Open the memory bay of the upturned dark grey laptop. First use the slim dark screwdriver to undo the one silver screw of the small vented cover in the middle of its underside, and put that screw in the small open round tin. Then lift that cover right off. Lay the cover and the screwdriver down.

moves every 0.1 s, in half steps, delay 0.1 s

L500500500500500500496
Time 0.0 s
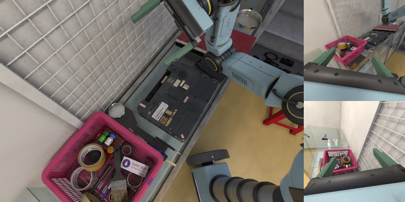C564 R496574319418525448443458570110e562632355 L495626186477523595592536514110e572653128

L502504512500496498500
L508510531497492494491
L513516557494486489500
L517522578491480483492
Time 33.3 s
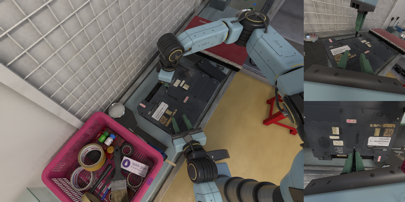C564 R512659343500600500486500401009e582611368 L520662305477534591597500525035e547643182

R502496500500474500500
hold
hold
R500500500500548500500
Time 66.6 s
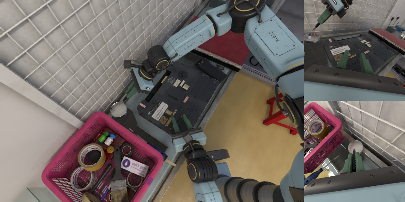C564 R471659331440574470466511593009e576604368 L521662305477534591597500525035e547643182

R568488538486500478500 L497504496497496496500
R575488541481498473500 L497508494492492489509
R574494539478496471500 L496510491489486484500
R568498536478496471500 L496514489486480480508
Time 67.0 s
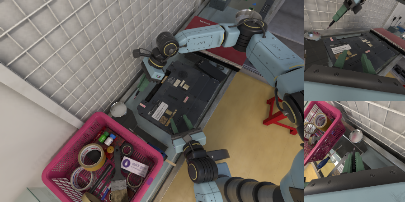C564 R486656338453578459467527590009e587621366 L520663304475539589596496529045e548645182

R562502535478498470500 L495514487486478478500e507506513
R557504534478498470500 L495514487486480478507
R557504534478498470500 L493514487486480478500
R557502532478498471500 L495516487486480478507
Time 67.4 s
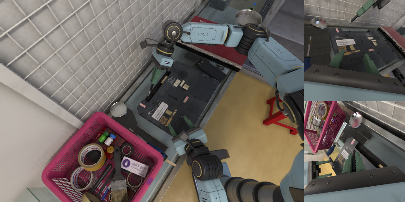C564 R499656345470578445473548583009e589622366 L519666302469552579589485544060e549645185

R557502532478498471500 L497514486484480481500
R555506530480496471500 L497514486486480480504
R540520531486496478500 L496512489489484484500
R526534528491498485500 L497508493492490487500
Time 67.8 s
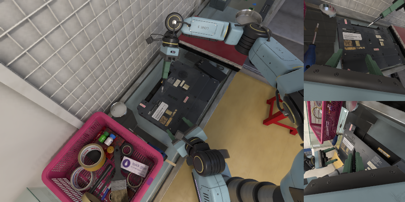C564 R511657351487573433482565574009e589622366 L518669299467565569578478559071e550645189

R512534522495500493500
R505526513 L500502498498498498500
R499516506
hold
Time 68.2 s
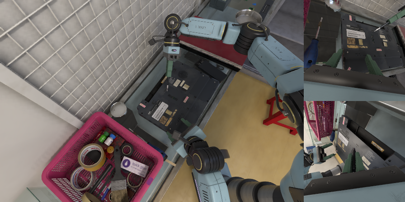C564 R513664355490571430485569571009e588622366 L518670298467568565575477562071e550644189

hold
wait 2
L500502502
L502514502
L503524504
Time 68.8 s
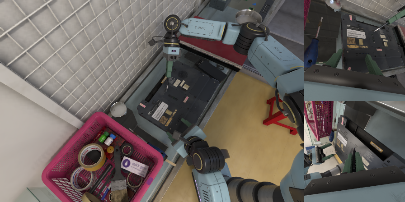C564 R513664355490571430485568571009e588621366 L518670298467568565575477562071e550645190

L501528504
L503528504
L502522502
L500516500
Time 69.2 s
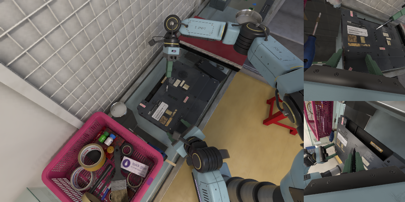C564 R513664355490571430485568571009e588622366 L519676299467568565575477562071e552647190

L500510498
L500508498
L500508500
L500510500
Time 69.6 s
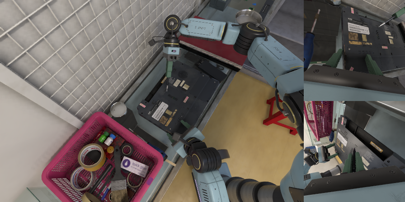C564 R513664355490571430485568571009e588621366 L518679299467568565575477562071e552648190

L500510500
L500508500
L500512498
L498514498
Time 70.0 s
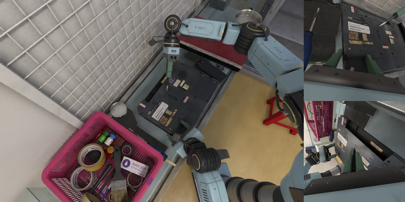C564 R513664355490571430485568571009e588621366 L519679299467568566575477561071e553648190

hold
hold
hold
R499502504 L497516496
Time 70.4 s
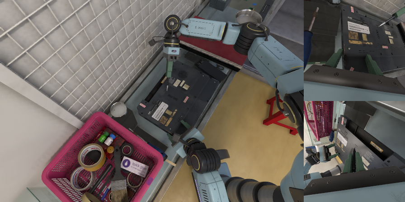C564 R513664355490571430485568571009e588621366 L519680299467567567575476561071e553649190

R499506506 L497518496
R498506502
R498506498
L497520496
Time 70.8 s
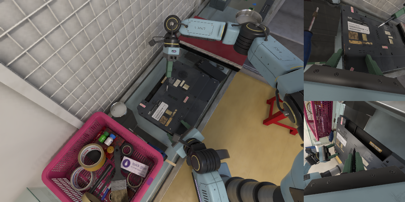C564 R513665356490571430485568571009e587621366 L519680299467567567575475561071e553649190

R500504498
hold
hold
hold
R498502500
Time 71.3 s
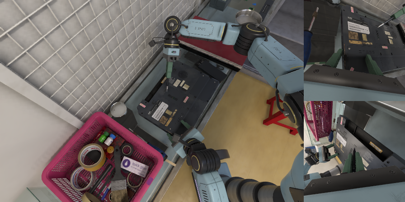C564 R513665355490571430485568572009e588622366 L519680299467566567575475561071e553649190

hold
R498502500
R498504500
hold
R500504500
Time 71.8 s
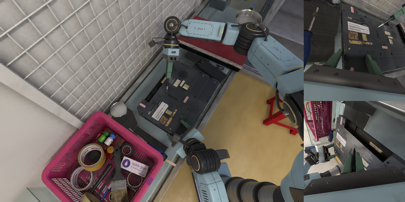C564 R513666355490571430485568571009e587622366 L519680299467566567575475561071e553649189

hold
hold
R498504500500500500509
hold
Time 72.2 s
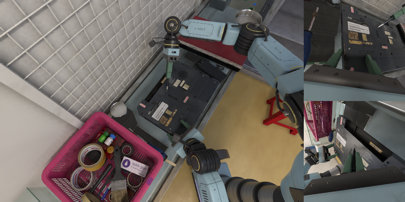C564 R513666355490571430485568571009e587622366 L519680299467566567575475561071e553649189

R498506498
R499508494502500500509
R499512492
R499512492
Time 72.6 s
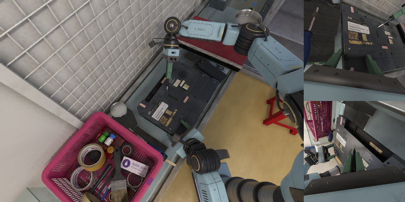C564 R513666355490571431485568572010e588622366 L519680299467566567575475561071e553649189

R498514490
R498514490
R499512492
R499512492
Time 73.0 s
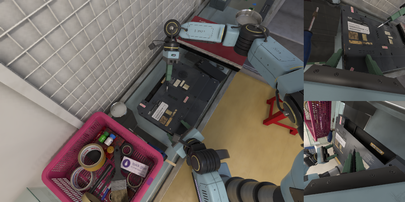C564 R513668353490571430485568572010e588623366 L519680299467566567575475561071e553649189

R498512490
R498512490
R499512492
hold
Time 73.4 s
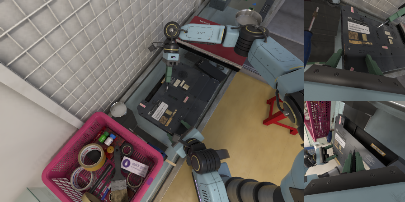C564 R512669352490571431485568572010e588623366 L519680299467566567575475561071e553649189

hold
hold
R500504500500500498490
hold
R500504498
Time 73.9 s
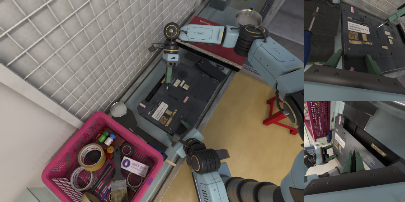C564 R512670352490571430485568572009e588623366 L519680299468566567575475561071e553649189

R499502496
R499502494
R501502494
R500500492
